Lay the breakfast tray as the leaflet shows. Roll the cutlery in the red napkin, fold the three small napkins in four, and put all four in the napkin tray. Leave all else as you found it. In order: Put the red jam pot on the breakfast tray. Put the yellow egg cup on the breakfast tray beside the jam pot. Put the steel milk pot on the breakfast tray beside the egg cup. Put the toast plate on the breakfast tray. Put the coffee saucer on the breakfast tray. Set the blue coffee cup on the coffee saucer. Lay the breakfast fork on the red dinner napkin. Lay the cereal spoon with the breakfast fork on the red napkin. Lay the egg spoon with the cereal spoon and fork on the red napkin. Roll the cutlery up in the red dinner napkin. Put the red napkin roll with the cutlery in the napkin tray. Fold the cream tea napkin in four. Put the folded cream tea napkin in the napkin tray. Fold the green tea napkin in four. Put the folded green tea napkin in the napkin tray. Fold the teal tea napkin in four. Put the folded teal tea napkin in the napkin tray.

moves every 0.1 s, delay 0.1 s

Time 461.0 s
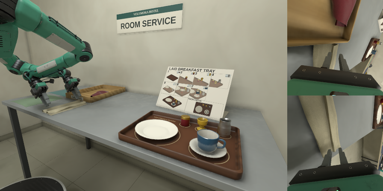C514 R354571469555577467566436461024e410492483 L385572512555576467566436461026e263519539

hold
hold
hold
R501501499501500501500 L501500498501500501500
R502502498502500503500 L501501498502500503500
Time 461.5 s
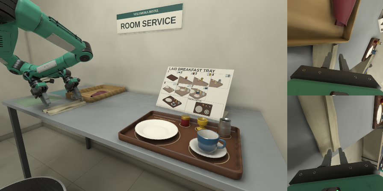C514 R354572469555577468566437460024e410492483 L386572512555577467566436461026e263519539

R502502498502500504500 L502502498502500504500
R502501498502500504500 L502502498502500504500
R502502498502500504500 L502502498503500504500
R502502498503500504500 L501501498503500504500
R502502498503500504500 L501502498502500504500
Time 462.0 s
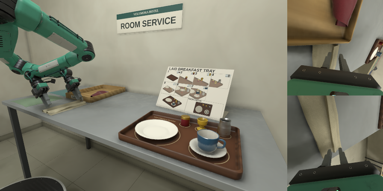C514 R355573468549582471571443458024e414491481 L386573511549582471570443458026e267518539

R502501498502500504500 L501502498502500504500
R501502498502500504500 L501502498502500504500
R501502498503500504500 L502501498503500504500
R502502498503500504500 L501501499503500504500
R502502498502500504500 L501501498503500504500
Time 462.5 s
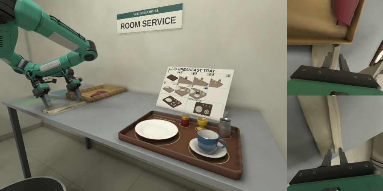C514 R356574467543587475575451456024e419491479 L387575511543586474574450456026e272518540

R501502498502500504500 L501502498502500504500
R501502498502500504500 L501502498502500504500
R502502498503500504500 L501502498502500504500
R501501498503500504500 L501501498503500504500
R501501498502500504500 L501501498503500504500
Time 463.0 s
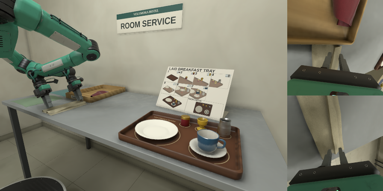C514 R357575467535591479578459453024e424490477 L388576510536591479578458453026e276517540

R502502498502500504500 L501501499502500504500
R502502498502500504500 L501502499502500504500
R501502498502500503500 L501502498502500504500
R501503498502500503500 L501502498502500503500
R501504498502500502500 L501503498502500502500
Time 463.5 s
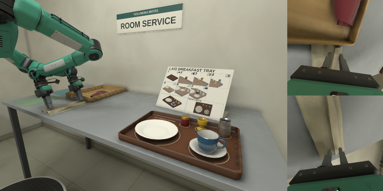C514 R358577466530594482581465452024e428490474 L388577510531593482580464452026e281516539

R501504498 L501504498
R501505498 L501505498500500501500
R502505499 L501505499
R502505499 L501505498
R501503499
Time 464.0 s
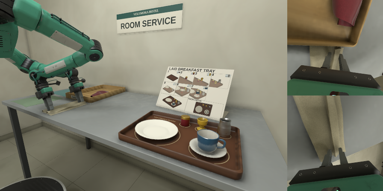C514 R359579466529594483581466452024e428491473 L389580510529594482581466452026e283517538

hold
hold
R499499499500500500495 L500500500500500500493
hold
R500500499 L500500499
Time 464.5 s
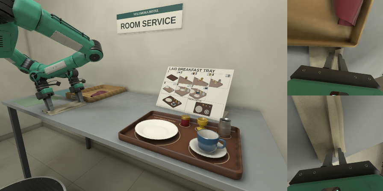C514 R359580466529594483581466452019e428491473 L389581510529594482581466452019e283517538

hold
R500500499500500500495 L499500499500500499495
R500500499
R500501499500500500496 L500500499500500500496
hold
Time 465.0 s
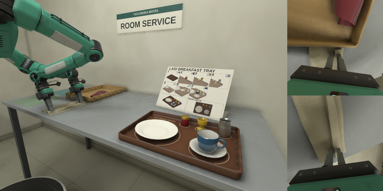C514 R359580466529594482581466452010e428492472 L389581510530594482581465452010e282517538

L500500499501500500497
R500500499500500500497
L499500499500500500500
R500500499
L500500499
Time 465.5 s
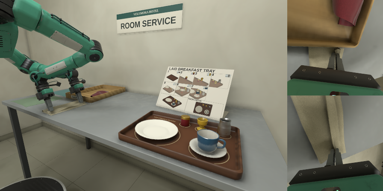C514 R359581466529594482581466452004e428492472 L389581509530594482581465452004e283517538

hold
R499500499500500500495 L500499499500500500495
R500500499 L500500499
R500500499
hold
hold
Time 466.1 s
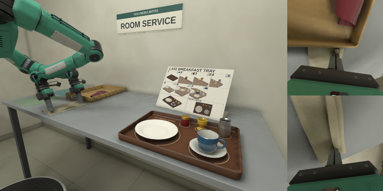C514 R359581466529594482581466452002e429492472 L390582509530594482581465452002e283518538

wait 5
R497493500501500501500 L497493501501500501500
R494487502502500502500 L494486502502500502500
R493483503502500503500 L493482503502500503500
R493483503501500503500 L493483503501500503500
R493482502501500503500 L494482503501500503500
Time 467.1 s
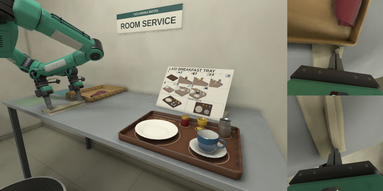C514 R357575467526595484582470451002e430489473 L387575511526595484582469451002e282515540

R493483503502500502500 L493483503502500503500
R494484502502500502500 L494484502
R494487501501500502500 L494486502501500502500
R496492501 L497491501
R499497500
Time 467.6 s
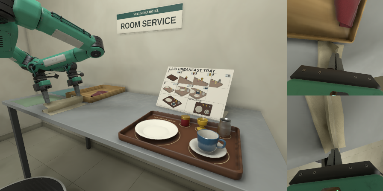C514 R354568468522597486583474451002e430486474 L384568512523596486583473451002e282511543

hold
hold
R494493502501500501500 L494494502501500501500
R488487505 L488488505
R484483508501500502500 L484483508501500502500
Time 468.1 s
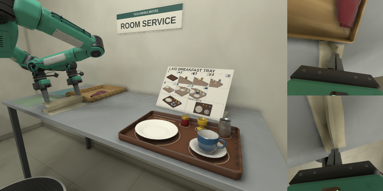C514 R352565470521597487583475451002e429485475 L383566513522597487583474451002e280510544

R483483509501500502500 L482483509501500502500
R483482508502500502500 L482482509501500502500
R483483508 L482483509501500502500
R482487509501500501500 L482486510
R480493510 L481491510
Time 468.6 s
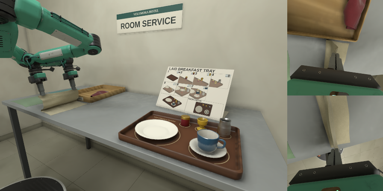C514 R343557475519598489584478450002e424482480 L373558519519597489584478450002e273505549

R479498511499500499500 L480497510499500499500e478492506
R479501511499500498500 L479500511499500498500e475494504
R481502510499500498500 L480502511499500498500
R485502507 L483502508
R495500502502500503500 L493501502501501502500
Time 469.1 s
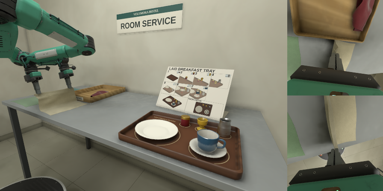C514 R333557481521597487583475451002e413484486 L363558525522597487583475451002e260503551

R505499497504500506500 L503499497503501506500
R511498493505500508500 L511497494505500508500
R512497492504500508500 L512497493505500508500
R510496492504500508500 L511497493505500508500
R509496493505500508500 L509497493505500508500
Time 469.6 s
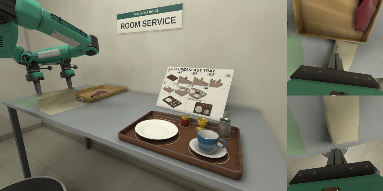C514 R338556478509599494585490449002e424483480 L367557523510599494585489449002e272502551

R510497492505500508500 L510497492505500508500
R511498492504500507500 L511497492505500508500
R512501492504500507500 L512499492505500508500
R512503492505500508500 L512502492505500508500
R512504491505500508500 L512503492505500508500
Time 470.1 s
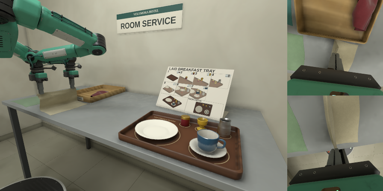C514 R343556475495600503586506449002e437483469 L373557519495600503586505449002e288500549

R512504491505500508500 L512504492504500507500
R512504492504500508500 L512504492504500507500
R512504492504500507500 L511504492505500508500
R511504492505500507500 L511503492505500508500
R511504492505500508500 L511503492505500507500
